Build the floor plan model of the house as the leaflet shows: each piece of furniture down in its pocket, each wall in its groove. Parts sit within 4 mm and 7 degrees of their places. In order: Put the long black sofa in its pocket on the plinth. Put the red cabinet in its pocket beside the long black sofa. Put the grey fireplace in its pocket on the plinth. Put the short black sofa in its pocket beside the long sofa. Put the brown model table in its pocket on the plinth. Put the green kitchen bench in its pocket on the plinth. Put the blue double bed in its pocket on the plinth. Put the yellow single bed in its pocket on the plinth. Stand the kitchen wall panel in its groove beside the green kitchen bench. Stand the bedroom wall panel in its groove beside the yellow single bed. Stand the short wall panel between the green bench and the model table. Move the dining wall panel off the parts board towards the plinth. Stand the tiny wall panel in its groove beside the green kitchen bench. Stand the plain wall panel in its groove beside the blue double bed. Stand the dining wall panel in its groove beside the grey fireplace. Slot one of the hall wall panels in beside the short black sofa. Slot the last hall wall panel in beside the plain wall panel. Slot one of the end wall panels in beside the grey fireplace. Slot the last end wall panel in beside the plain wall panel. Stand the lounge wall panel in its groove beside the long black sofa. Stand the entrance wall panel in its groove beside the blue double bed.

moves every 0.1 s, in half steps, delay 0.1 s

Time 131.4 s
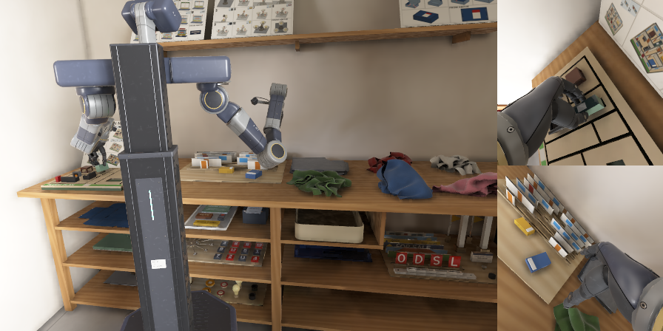C514 R526557619500600500492500600096t515488623i521606624m504606625r487607622l472604602e520563544 L297597661521598492597479492018t514470625i524437625m506436625r490457556l478459551e322550584

L499504498
L496502502
L494500506
L493498508501500502500
L499500503506500511500
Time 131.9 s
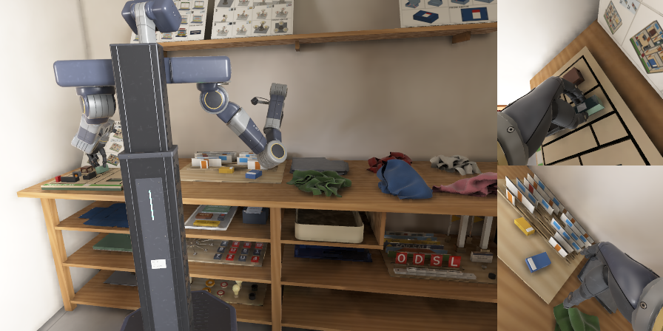C514 R526557619500600500492500600096t515488623i521606624m504606625r487607622l472604602e520563544 L296599661520598492597479492018t514470625i524437625m506436625r490457556l478459551e323550585

L505504497511500521500
L510508493513502525500t505479493
L509510491511500521500
L505510493508500511500
L503508494
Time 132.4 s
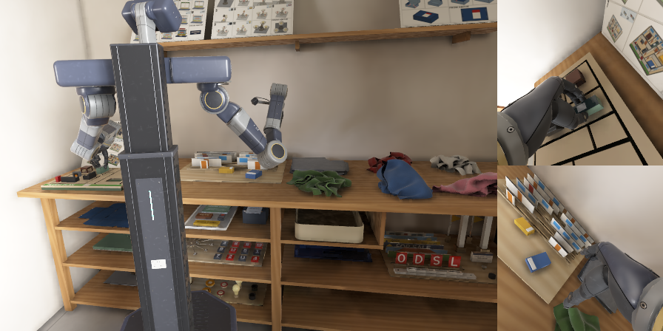C514 R526557619500600500492500600096t515488623i521606624m504606625r487607622l472604602e520563544 L298600661503600501600497491018t514470625i524437625m506436625r490457556l478459551e324556579

L503506496501500502500
hold
hold
L499500498
hold
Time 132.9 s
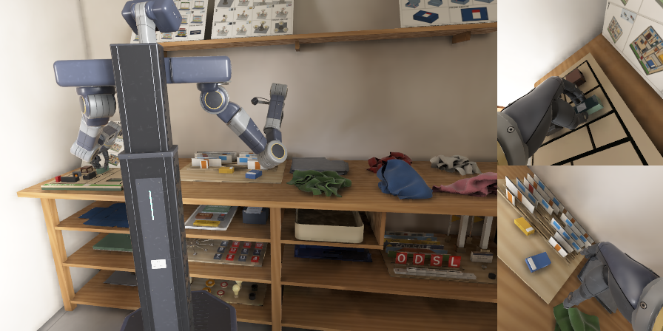C514 R526557619500600500492500600096t515488623i521606624m504606625r487607622l472604602e520563544 L298600660502600502600498491018t514470625i524437625m506436625r490457556l478459551e324558578

hold
hold
L499498498t505478493i498509497
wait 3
L499500498t503484496i499507498m500507498
Lt501495499i500502499m500502499
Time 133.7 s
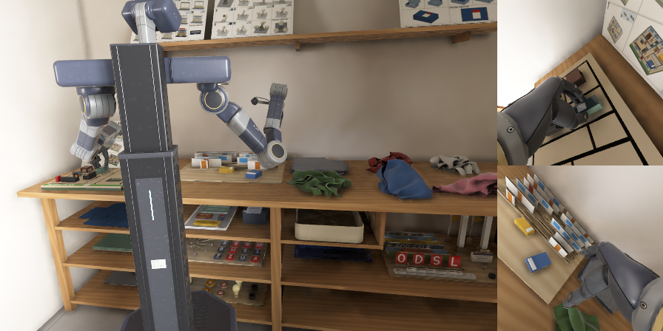C514 R526557619500600500492500600096t515488623i521606624m504606625r487607622l472604602e520563544 L298600661502600502600498490018t514470625i524437625m506436625r490457556l478459551e324558578

Lt500501500i500499500m500499500
Lt500502500i500498500m500498500
Lt500503500i500497500m500497500
Lt500503500i500496500m500496500
Li500497500m500498500
